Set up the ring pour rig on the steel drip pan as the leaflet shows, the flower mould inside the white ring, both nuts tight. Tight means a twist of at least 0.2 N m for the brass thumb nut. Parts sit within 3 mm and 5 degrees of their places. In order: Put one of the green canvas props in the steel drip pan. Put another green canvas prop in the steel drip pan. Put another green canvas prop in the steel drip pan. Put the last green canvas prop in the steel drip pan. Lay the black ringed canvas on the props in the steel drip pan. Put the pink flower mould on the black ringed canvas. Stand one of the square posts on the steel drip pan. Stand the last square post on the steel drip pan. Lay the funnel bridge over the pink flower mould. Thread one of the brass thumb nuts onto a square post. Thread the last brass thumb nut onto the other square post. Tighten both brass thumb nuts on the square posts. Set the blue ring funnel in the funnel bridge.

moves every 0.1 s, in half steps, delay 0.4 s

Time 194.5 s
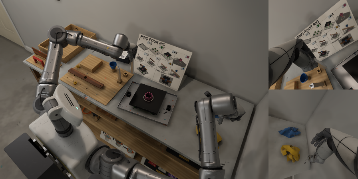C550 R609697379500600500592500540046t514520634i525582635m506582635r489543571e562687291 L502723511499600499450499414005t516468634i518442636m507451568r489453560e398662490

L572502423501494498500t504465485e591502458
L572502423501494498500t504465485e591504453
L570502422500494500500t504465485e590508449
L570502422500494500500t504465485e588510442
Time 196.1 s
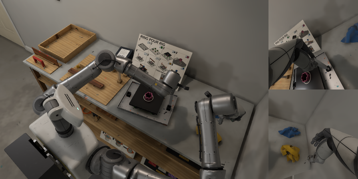C550 R609697378500600500592499540046t514520634i525582635m506582635r489543571e562687291 L562733450499600499466499406005t516468634i518442636m507451568r489453560e465670448

Lt504465485
Lt505465485
Lt505465485
Lt505465485
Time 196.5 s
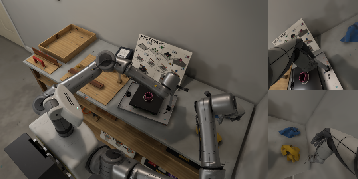C550 R608697379500600500592499540046t514520634i525582635m506582635r489543571e562687291 L562735450500600499465499406005t516468634i518442636m507451568r489453560e465671449

Lt505465485
L494496498t505465485
Lt505465485
Lt505465485
L496498501t505465485
Lt505465485
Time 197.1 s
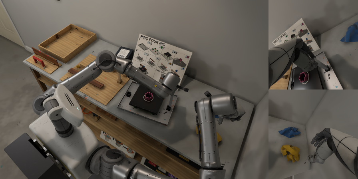C550 R608697378500600500592499540046t514520634i525582635m506582635r489543571e562687291 L562735450500600499465499406005t516468634i518442636m507451568r489453560e465671449

L496498501t505465485
L493498502t505465485
L493500504t505465485
L492500506t505465485
L493502504t505465485
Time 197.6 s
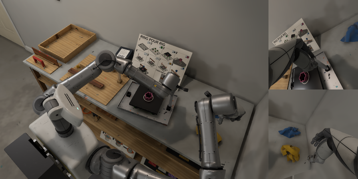C550 R608697378500600500592499540046t514520634i525582635m506582635r489543571e562687291 L562735450500600499465499406005t516468634i518442636m507451568r489453560e465671449

L496510501t505465485
L496518499t505465485
L496524499t505465485
L496528499t505465485
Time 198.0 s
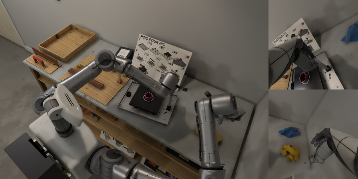C550 R608697378500600500592499540046t514520634i525582635m506582635r489543571e562687291 L561736451500600499465499406005t516468634i518442636m507451568r489453560e464671450

L496532499t505465485
L496530499t505465485
L496524501t505465485
L496514501t505465485i507533481
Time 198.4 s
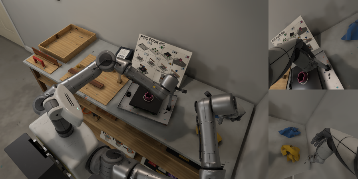C550 R608697378500600500592499540046t514520634i525582635m506582635r489543571e562687291 L561741451500600499465499406005t516468634i518442636m507451568r489453560e465673451

Lt505465485
Lt505465486
L498504499t505465486
Lt505465486i507533482
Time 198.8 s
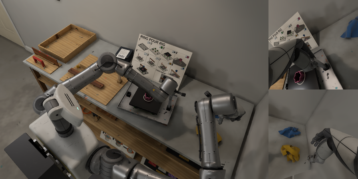C550 R608697378500600500592500540046t514520634i525582635m506582635r489543571e562687291 L561747451500600499465499406005t516468634i518443636m507451568r489453560e466677452

L496506501t502482495i503518493
Lt500500499i500501500
Lt500501500i500499500
hold
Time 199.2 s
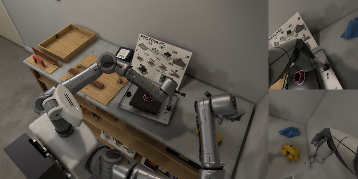C550 R608697378500600500592499540046t514520634i525582635m506582635r489543571e562687291 L561747451500600499465499406005t516468634i518443636m507451568r489453560e466677452

Lt500499500i500499499
Lt500500499
L496496499t499503499i499495499m500500501
Lt499506500i499487499m500499504r500502505
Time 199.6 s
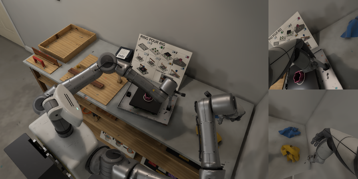C550 R608697378500600500592499540046t514520634i525582635m506582635r489543571e562687291 L561747451500600499465499406008t515470634i517441636m507451568r489453560e466677452

Lt499509501i499483500m500502507r500503507
Lt499506501i499488501m500502509r500503507
Lt500502500r500501506
L496498499t501498500m500500502
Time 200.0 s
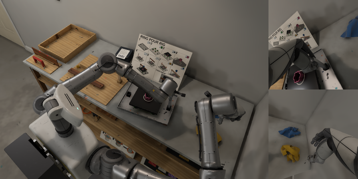C550 R608697378500600500592499540046t514520634i525582635m506582635r489543571e562687291 L561747451500600499465499406011t515472633i517438635m507451568r489453560e466677452

L496488499t501497500m500500502r500500503
L496472499t501497500m500500502
L486452504t500502500i500497500e490472497
L469436512500502500500i500496500m500500502e474456509
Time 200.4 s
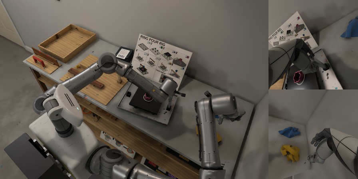C550 R608697378500600500592499540046t514520634i525582635m506582635r489543571e562687291 L561747451500600499465499406024t514478634i516423636m507453577r489456569e466677452

L444440521500504500500
L418464531500504500500t500502500
L404484537500506500500
L399492540499506502500e421470565
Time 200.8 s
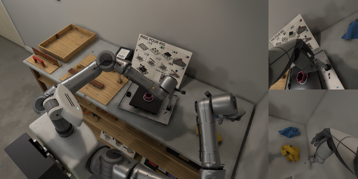C550 R609697378500600500592500540046t514520634i525582635m506582635r489543571e562687291 L559740452500600499465499406023t514477634i516422636m507453579r489457571e465674452

L399492541499506502500e418474560
L400492542499506502500e415482557
L402494545499506502500e412488552
L403494549499506502500e409490549
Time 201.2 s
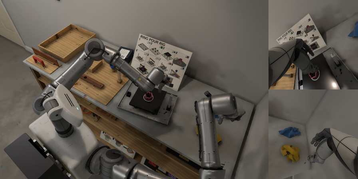C550 R608697379500600501591499540046t514520634i525582635m506582635r489543571e562687291 L542734459501600499462500408026t514479634i516420636m507453580r489457571e450664464

L407492554499506502500e408496544
L410494559499506502500e405500539
L413494564499506502500e404506537
L416492567499506502500e403508532
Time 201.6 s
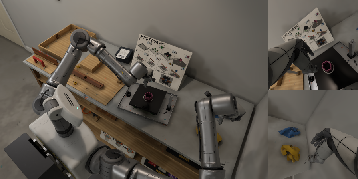C550 R608697378500600501592500540046t514520634i525582635m506582635r489543571e562687291 L521732468501600500457500410027t514479634i516420636m507453580r489457571e431658476

L419492572499506502500e405512525
L422494575499506502500e407516519
L426494576500506500500e411518514
L428492577500506500500e414518510
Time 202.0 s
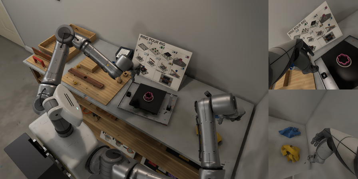C550 R608697379500600501592500540046t514520634i525582635m506582635r489543571e562687291 L502731481501600500453500412027t514479634i516420636m507453580r489457571e409658485

L430492576502506501500e419518506
L434494570502506501500e429516500
L449500554500504500500
L471512527
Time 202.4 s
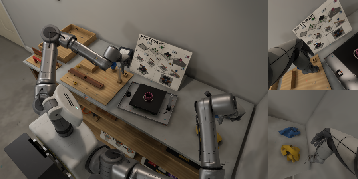C550 R608697379500600501592500540046t514520634i525582635m506582635r489543571e562687291 L486730497500600499449500414027t514479634i516420636m507453580r489457571e387661489

L489516509
hold
L498502499
hold
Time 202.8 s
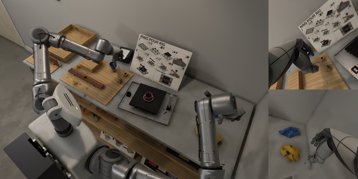C550 R608697379500600500592499540046t514520634i525582635m506582635r489543571e562687291 L474729511500600500445500416027t514479634i516420636m507453580r489457571e371664490

L496498499
hold
hold
hold
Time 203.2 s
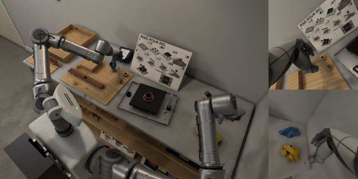C550 R608697379500600500592500540046t514520634i525582635m506582635r489543571e562687291 L474731511500600500446500416027t514479634i516420636m507453580r489457571e370666490

hold
L500500500
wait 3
L499514498
L499534496
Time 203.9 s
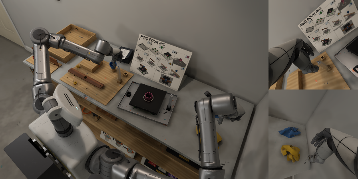C550 R608697379500600500592499540046t514520634i525582635m506582635r489543571e562687291 L474731511500600500446500416027t514479634i516420636m507453580r489457571e370666490

L499546498
L498550499t500498500i500503499
L498544499t501495500i500507499
L496534499i500506500
L496518499t501496500
